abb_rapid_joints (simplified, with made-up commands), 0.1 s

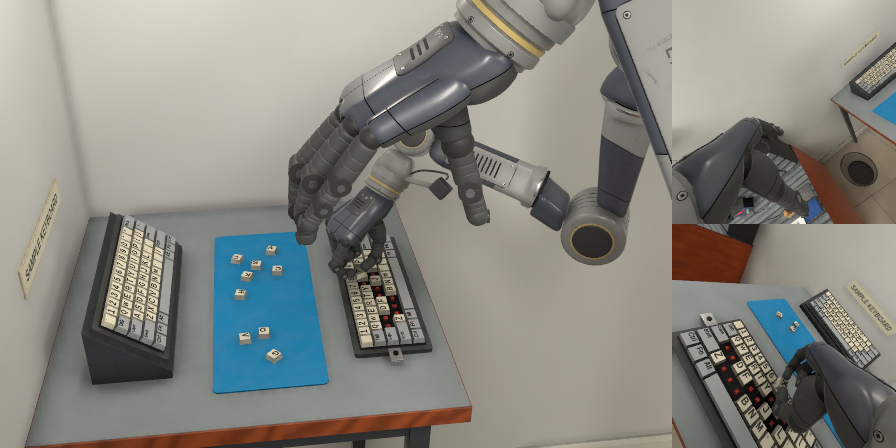R joints 39 10 -17 96 33 -83 -53, 457 -266 40, 0 0 -100, 84 55 0, 5, tips 17 33 107, 18 59 108, 6 45 63, -10 43 55, -22 42 51. L joints 54 94 -36 99 75 -115 35, 454 274 474, 0 0 -100, -100 0 0, 96, tips 15 12 123, 21 -106 124, 4 -106 125, -12 -107 122, -28 -104 102. Torso joints 675. Base. Camera 498 743 750, -1 -85 -52, -100 1 0
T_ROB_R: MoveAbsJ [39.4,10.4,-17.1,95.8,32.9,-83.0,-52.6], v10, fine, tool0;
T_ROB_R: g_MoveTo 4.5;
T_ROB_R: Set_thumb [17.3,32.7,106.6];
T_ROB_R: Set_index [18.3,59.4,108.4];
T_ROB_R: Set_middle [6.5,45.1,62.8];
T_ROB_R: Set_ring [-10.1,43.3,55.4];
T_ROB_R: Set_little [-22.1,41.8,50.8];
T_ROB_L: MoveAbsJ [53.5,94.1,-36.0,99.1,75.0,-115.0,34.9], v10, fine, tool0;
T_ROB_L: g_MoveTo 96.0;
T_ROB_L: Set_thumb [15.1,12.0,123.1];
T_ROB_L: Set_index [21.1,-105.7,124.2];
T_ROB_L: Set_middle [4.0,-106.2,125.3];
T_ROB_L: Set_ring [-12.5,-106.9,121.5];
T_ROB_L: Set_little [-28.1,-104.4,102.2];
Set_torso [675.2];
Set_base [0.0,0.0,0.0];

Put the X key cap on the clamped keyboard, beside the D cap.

T_ROB_R: MoveAbsJ [39.7,13.1,-18.3,92.4,39.4,-91.7,-67.1], v150, fine, tool0;
T_ROB_R: g_MoveTo 0.6;
T_ROB_R: Set_thumb [17.3,38.6,103.6];
T_ROB_R: Set_index [19.4,53.2,105.2];
T_ROB_R: Set_middle [6.5,44.6,63.4];
T_ROB_R: Set_ring [-10.3,43.6,55.2];
T_ROB_R: Set_little [-21.7,41.8,50.8];
